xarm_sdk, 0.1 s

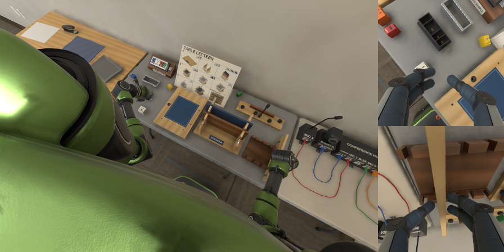R 531 -309 849, 44 4 -90, 0 100 5, 21, tips 0 -20 146, 12 18 147, -12 18 147. L 456 563 904, 28 22 -93, 73 -68 5, 21, tips 0 20 145, 12 -18 147, -12 -18 147. Base. Camera 85 31 1765, 36 20 -91, 50 -87 0
right.set_servo_cartesian([531.5, -308.6, 848.7, 177.1, 25.8, 178.9])
right.set_gripper_position(141)
right.move_thumb(0.0, -19.7, 145.6)
right.move_index(11.5, 18.4, 146.8)
right.move_middle(-11.5, 18.3, 146.6)
left.set_servo_cartesian([456.1, 562.5, 904.3, 176.7, -20.7, 48.1])
left.set_gripper_position(141)
left.move_thumb(0.0, 19.6, 145.3)
left.move_index(11.5, -18.4, 146.6)
left.move_middle(-11.5, -18.4, 146.6)
base.move(0.0, 0.0, 0.0)

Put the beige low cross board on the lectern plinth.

right.set_servo_cartesian([532.4, -308.0, 844.2, 177.1, 25.9, 178.9])
right.set_gripper_position(140)
right.move_thumb(0.0, -19.7, 145.7)
right.move_index(11.5, 17.9, 146.7)
right.move_middle(-11.5, 18.1, 146.6)
left.set_servo_cartesian([456.0, 562.7, 904.2, 176.6, -20.7, 48.1])
left.set_gripper_position(142)
left.move_thumb(0.0, 19.8, 145.0)
left.move_index(11.5, -18.7, 146.2)
left.move_middle(-11.5, -18.7, 146.2)
